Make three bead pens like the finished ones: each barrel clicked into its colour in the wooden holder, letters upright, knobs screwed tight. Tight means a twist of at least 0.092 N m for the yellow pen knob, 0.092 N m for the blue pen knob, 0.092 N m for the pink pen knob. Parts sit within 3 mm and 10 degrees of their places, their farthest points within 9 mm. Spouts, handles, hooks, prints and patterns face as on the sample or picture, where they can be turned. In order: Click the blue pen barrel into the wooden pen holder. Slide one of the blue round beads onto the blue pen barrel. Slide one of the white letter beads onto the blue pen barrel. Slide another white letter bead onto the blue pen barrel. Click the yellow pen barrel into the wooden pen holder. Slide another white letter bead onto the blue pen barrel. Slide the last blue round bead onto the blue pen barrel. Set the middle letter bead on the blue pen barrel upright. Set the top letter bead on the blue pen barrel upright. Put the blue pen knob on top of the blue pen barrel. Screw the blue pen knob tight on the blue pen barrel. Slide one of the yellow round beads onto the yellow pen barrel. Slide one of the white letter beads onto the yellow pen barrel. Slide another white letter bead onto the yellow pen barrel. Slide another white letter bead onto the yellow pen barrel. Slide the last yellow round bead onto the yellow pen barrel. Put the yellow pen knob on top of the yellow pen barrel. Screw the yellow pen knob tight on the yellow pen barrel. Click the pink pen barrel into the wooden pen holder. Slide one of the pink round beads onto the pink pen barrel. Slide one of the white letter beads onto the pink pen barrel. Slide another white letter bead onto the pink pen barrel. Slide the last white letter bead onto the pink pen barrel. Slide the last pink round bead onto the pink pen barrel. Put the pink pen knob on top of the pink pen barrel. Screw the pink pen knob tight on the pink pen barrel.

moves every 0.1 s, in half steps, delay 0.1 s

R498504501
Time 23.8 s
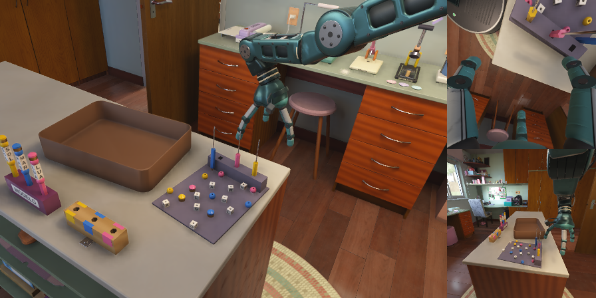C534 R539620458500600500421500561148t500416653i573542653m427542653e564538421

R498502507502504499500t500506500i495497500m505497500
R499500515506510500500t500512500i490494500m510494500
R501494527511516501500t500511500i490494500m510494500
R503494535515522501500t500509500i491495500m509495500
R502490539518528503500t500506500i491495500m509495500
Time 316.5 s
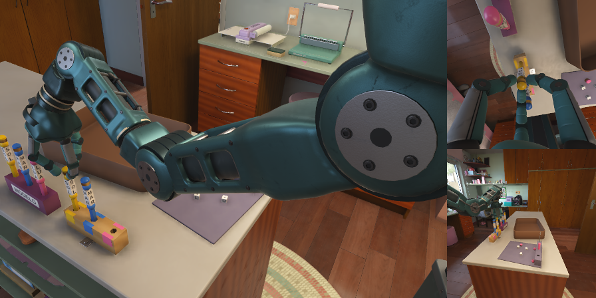C534 R423609389501600501589499545023t500480652i517510652m483510652e483570354

R497502499498432501500
R500500500499474503500
Rt500500501
R502502499500500500500
R500504500501496497500t500501500i498499500m502499500
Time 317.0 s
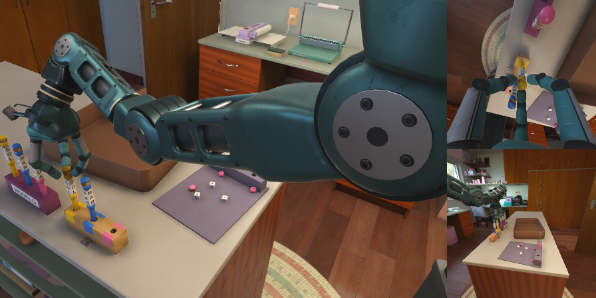C534 R423609389499600500564501577024t500480652i517510652m483510652e481563357

R498504501501474497500t500505500i496498500m504497500
R498502501500454500500t500505500
R500502500500456500500t500505500i496498500m505497500
R500504500500472500500t500505500i496498500m505497500
R500504500500494500500t500502499i498499499m502499499
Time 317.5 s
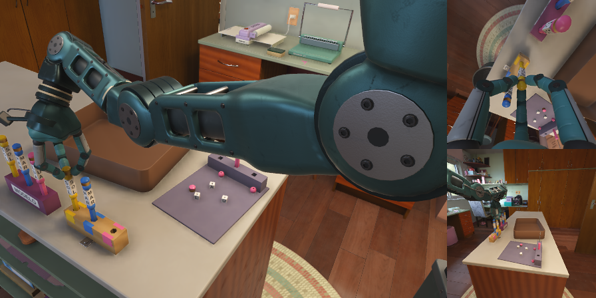C534 R423609389500600500541500591015t500485653i514508653m487508653e477554359

R500504500500516500500t500504497i494497496m506497496
R499506503500550500500t500507496i490494494m510494494
R499504503500582500500t500509495i489493493m511493493
R500502500500600500500
R502502499501606502500t500509496i489493494m511494494
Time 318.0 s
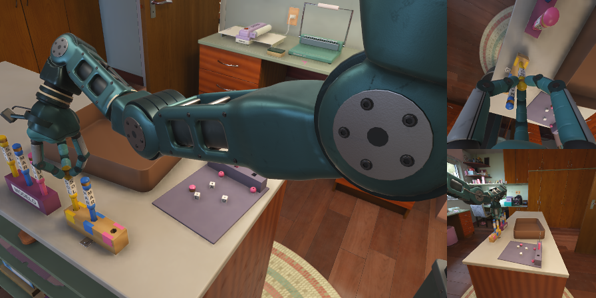C534 R423609389501600500566499575013t500486652i513508652m488507652e481563357

R501502497501608502500
R499502498501608502500
R499502498500608500500
R500502500500604500500
R499502498500572500500
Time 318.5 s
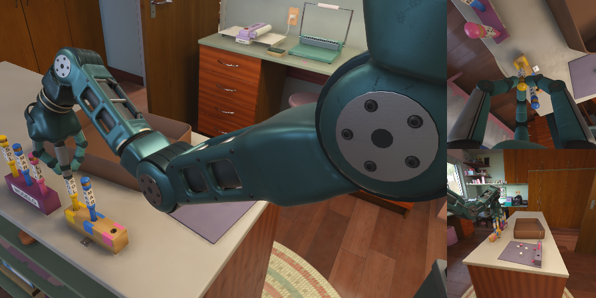C534 R423610389500600500599500487012t500486652i513508652m488507652e486579347

R500502500500532500500
Rt500507497i490494495m509495495
Rt500505498i492495496m507496497
R500500500
hold
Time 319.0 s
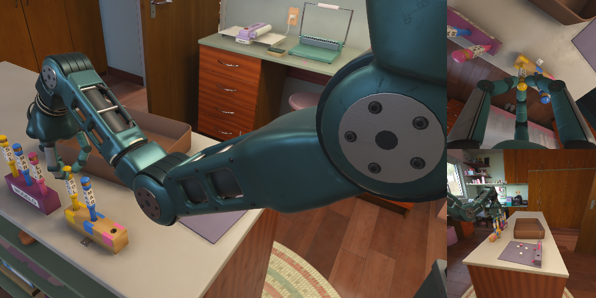C534 R423609389500600500590500456013t500486652i513508652m488507652e485581344

Rm508496496
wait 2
R502500499t500504499i495497498m505498498
R502498499500498500500t500501500i499499500m501500500
R500498500500492500500t500499500i501500500m499500500
R500500500500478500500t500499499i501501499m499501499
R502500499500442500500t500498499i502501499m498501499
R502500499500406500500t500497500m498501500
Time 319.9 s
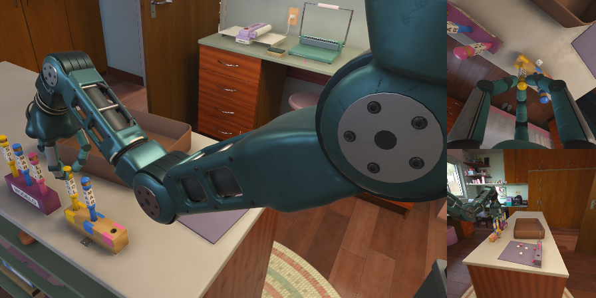C534 R423609389500600500595500468017t500484652i515509652m486508652e486580346

R500502500500390500500t500497500i502501500m497502500
R499502503500386500500i501500500
R499502503500384500500t500498500m498501500
R498502501498392501500i501500500
R499500498498432501500
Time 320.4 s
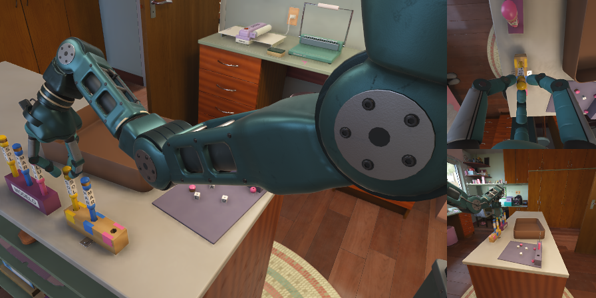C534 R423609389501600501584499554022t500480652i517510652m483510652e483570354

R500500500
R500502500500496500500
hold
hold
hold
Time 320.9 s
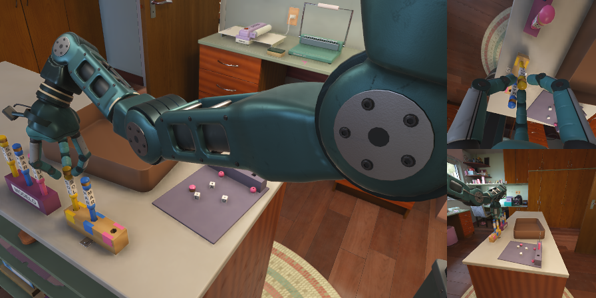C534 R423609389500600500564500577024t500480652i517510652m483510652e481563357

hold
R501504502
R501506502
hold
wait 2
R500502500500474500500t500505500i497498500m504498500
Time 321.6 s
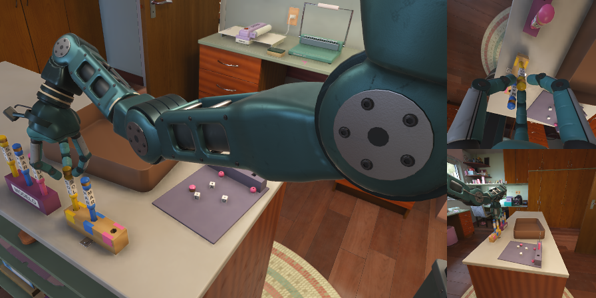C534 R423609389500600500564500577024t500480652i517510652m483510652e481563357

R500502500500450500500
R498502501500452500500t500505500m504498500
R500504500500472500500i497498500m504498500
R500504500500494500500t500499500i497498501m500500501
R500504500500516500500i499499501m499500500
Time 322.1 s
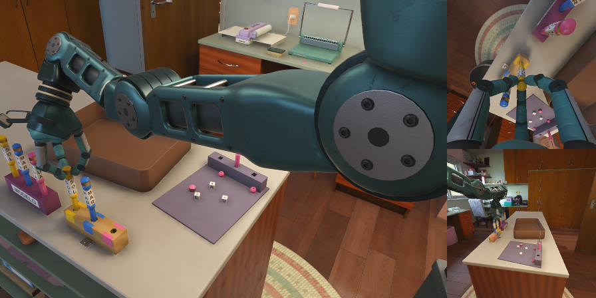C534 R423609389500600500539500592015t500484653i514508652m487508653e477553360

R500504500500550500500t500505498i497498498m505497497
R500504500500582500500t500509497i493496495m510494495
R500504500500600500500t500511495i489494493m513492493
R500502500501604502500
R500502500501606502500
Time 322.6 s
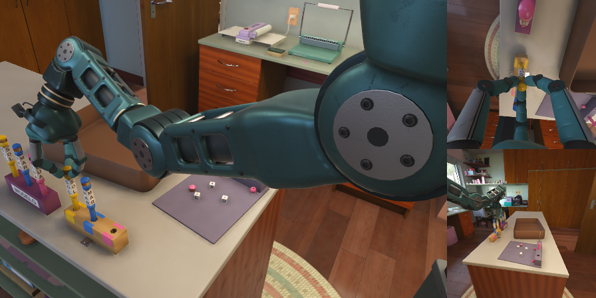C534 R423610389501600500585499553012t500486652i513508652m488507652e483568355

R500502500500608500500i489494494
R499502498500608500500
R499500498500604500500
R499500498501572502500
R500500500501532502500
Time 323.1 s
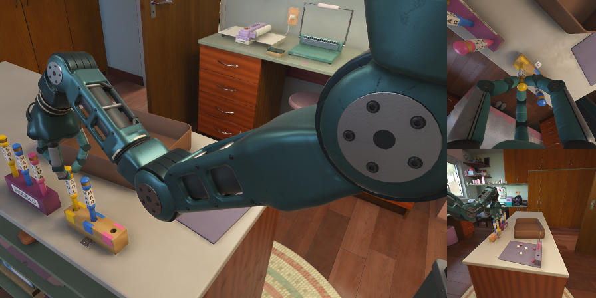C534 R423610389500600500593500463012t500486652i513508652m488507652e486580346

Rt500508497i491495495m510495495
Rt500506498i493496497m508496496
Rm508496496
Rt500506497m509496496
Rm509496496
R502500499m509497496
Rm509497496
Rt500507497m509497496
Rm509497496
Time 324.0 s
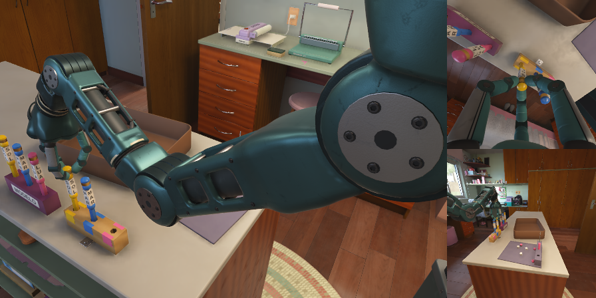C534 R423610389500600500590500457013t500486652i513508652m488507652e486581344

Rm509497496
Rt500504498i496498497m505498497
R501498497t500501500i499500500m501500500
R501496497500498500500t500499500i501500500m499500500
R500496500500490500500t500499500i501501500m499501500
R500498500499468498500t500498499i502501499m498501499
R502502499501430497500t500497500i502501500
R502504499500400500500t500497500i503502500m497502500
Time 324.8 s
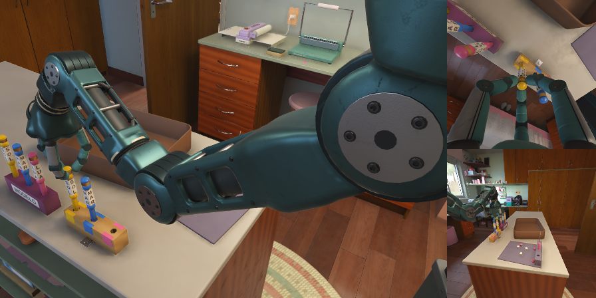C534 R423609389501600500596499472018t500483652i516509652m485508652e486579346

R501502502498388501500t500497500i502501500
R499502503500386500500
R499502503500384500500
R497502499498402501500
R499500498499446503500
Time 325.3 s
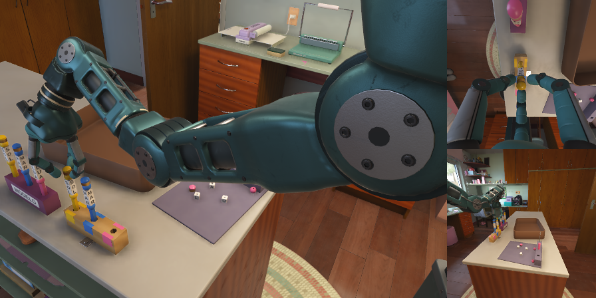C534 R423609389501600501580499559024t500480652i518510652m483510652e483569355

hold
R501502502500498500500
hold
hold
R500504500500474500500t500504500i497498500m504498500
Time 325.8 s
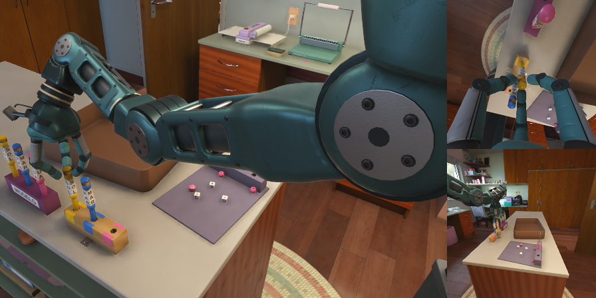C534 R423609389500600500564500577024t500479652i518510652m483510652e481563357

R500504500500450500500t500505500
R500502500500454500500t500505500i496498500m505497500
R500504500500472500500t500505500i496498500m505497500
R500504500502494499500t500501500i496498500m505497500
R500504500500516500500t500502499i498499499m503498498
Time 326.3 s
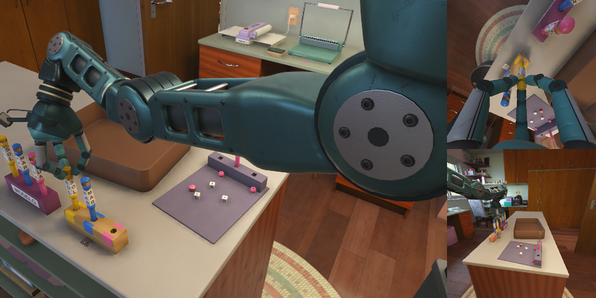C534 R423609389500600500539500592015t500484653i514508652m487508653e478554360

R498504501500550500500t500506497i494496496m507496495
R498504501500582500500t500510495i489494493m511493492
R500504500500600500500t500510495i488493494m512493493
R502502499500606500500i489494494
R501502497500606500500
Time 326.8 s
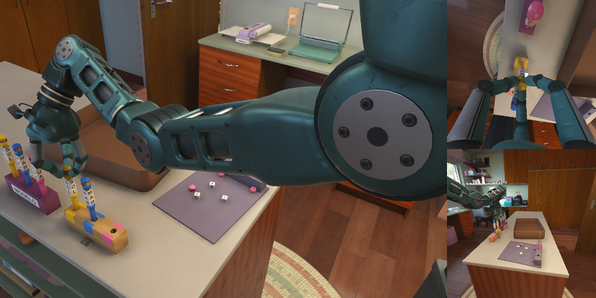C534 R423609389500600500579500561012t500486652i513508652m488507652e483568355

R499502498500608500500
R499502498500608500500
R500500500501606502500
R499500498501572502500
hold
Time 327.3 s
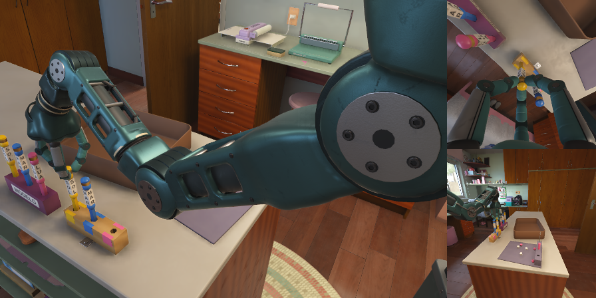C534 R423609389500600500595500469012t500486652i513508652m488507652e486580345

R500500500500506500500t500508497i491494495m510494495
Rt500506497i493495496m508495496
hold
Rt500505498i494496497m507496497
Rt500502499i497498499m503498499
Rt500499500i500500499m499500500
R502500499501494497500i501500500
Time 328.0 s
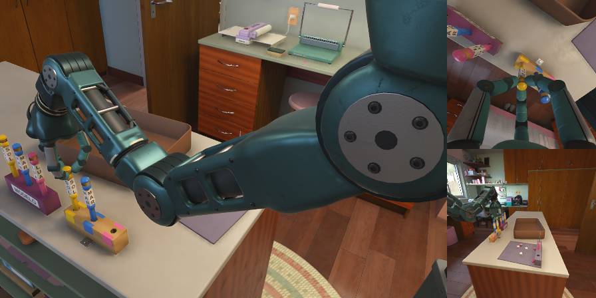C534 R423609389500600500590500456014t500485652i514508652m487507653e485581344

R502500499501482497500t500499500i501501500m499501500
R500500500500450500500t500498500i502501500m498501500
R500502500498414501500t500497500i503502500m497502500
R501502502498392501500
R501502502500384500500t500498500i501500500m498501500
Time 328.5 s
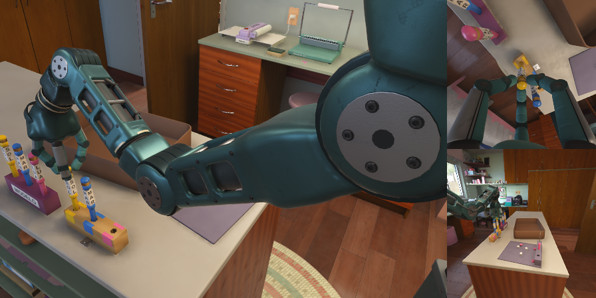C534 R423609389501600500600499500021t500481653i517510652m484509653e486579347

R501502502500384500500m498501500
R498502501500388500500
R497500499498422501500
R499500498498466501500i501500500
hold
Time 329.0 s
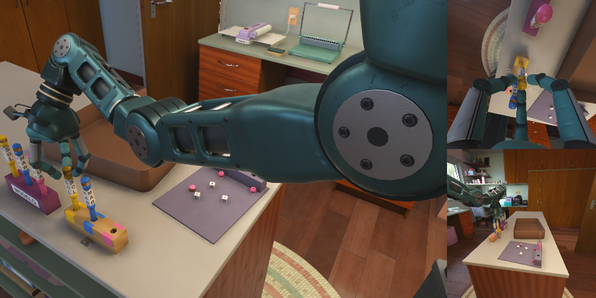C534 R423609389500600500564500577024t500480653i517510652m482510653e481563357

hold
hold
hold
R499504503
R499504503
R499504503
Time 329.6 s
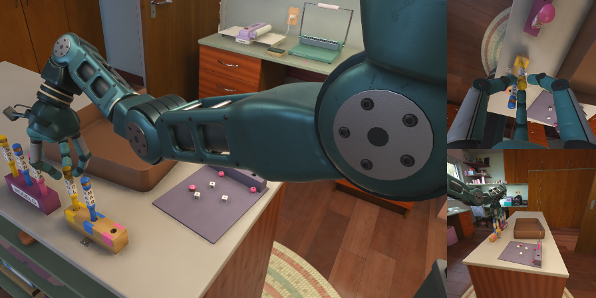C534 R423609389500600500564500577024t500480653i518510652m482510653e481563357

hold
hold
R500502500500474500500t500502500i499499500m502499500
R500502500500450500500t500505500i496498500m505497500
R499502498500452500500t500505500
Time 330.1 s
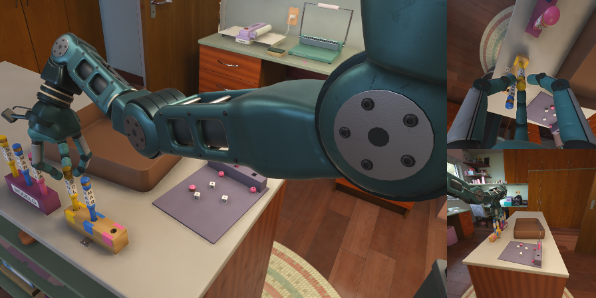C534 R423609389500600500554500584023t500481653i517510652m483510653e480561358

R499504498500472500500t500505500i496498500m505497500
R500504500500494500500t500500499i496498500
R501504502500516500500i496498500m501500499
R501504502500552500500t500504499i498499499m505497498
R500504500500582500500t500509497i494496496m509495495
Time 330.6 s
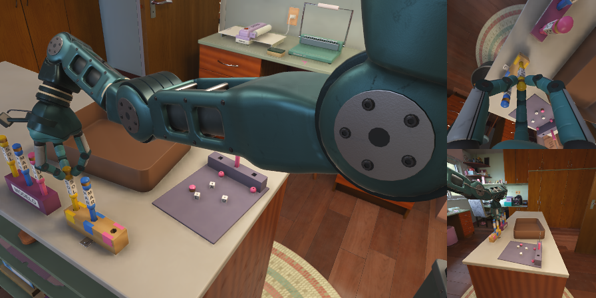C534 R423609389500600500547500588015t500483652i513508653m486508653e478555359

R500504500500598500500t500512496i490494494m513492493
R500504500500606500500t500511495i488493493m514492492
R499502498501608502500
R499502498501608502500
R499502498500608500500
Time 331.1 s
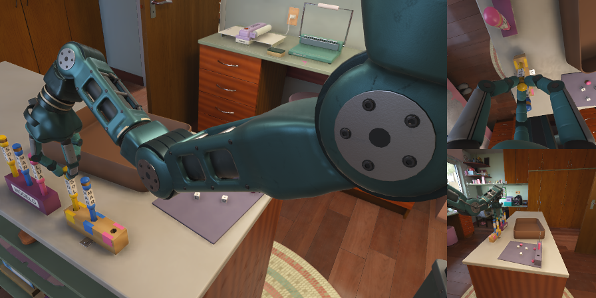C534 R423610389500600500600500507012t500486652i513507652m488507653e486577349

R500502500500606500500
R499502498503572501500
R499502498503530501500
R500502500500506500500t500509496i490494495m511493494
Rt500507497i492495496m509494495
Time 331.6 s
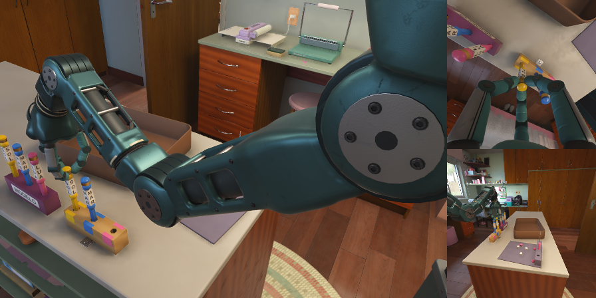C534 R423610389500600500590501456012t500486652i513507652m487507653e485581344

Rt500506497i493496496m508495496
R500500500t500503499i497498499m503498499
Rt500499500i501500500m500500499
R500498500500494500500m499500500
R500500500500484500500t500498500i501501500m499501500
R500502500499450498500i502501500m498501500
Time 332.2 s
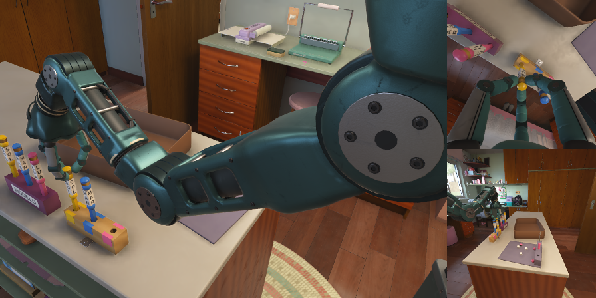C534 R423609389500600500591500459016t500484653i514508653m486508653e485581344

R502502499499412498500t500496499i504502499m496502499
R502502499500390500500i503502500
R501502502500386500500t500497500i502501500
R499502503500386500500
R498500501498388501500
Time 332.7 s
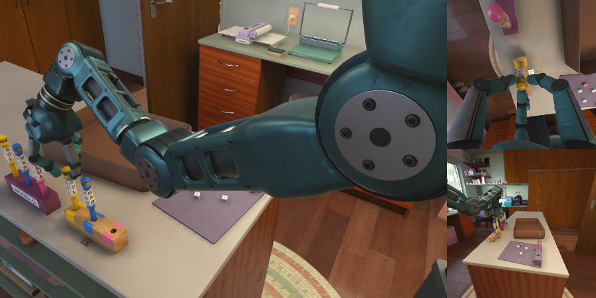C534 R423609389501600501591499541024t500480652i518510652m482510652e485574352

R497500499499422503500
R500500500499466503500
hold
R500502500
R500502500500500500500t500502500i499499500m501500500
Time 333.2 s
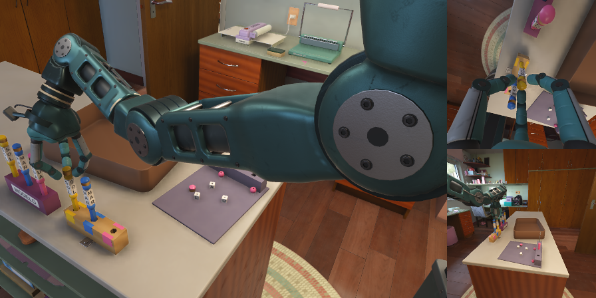C534 R423609389500600500564500577025t500480653i518510652m482510652e481563357

R498504501501480497500t500505500i496498500m504498500
R499504503501454497500t500505500
R500504500500452500500t500505500i496498500m504498500
R500504500500468500500t500501500i496498500m504498500
R500504500500490500500i496498500m504498500
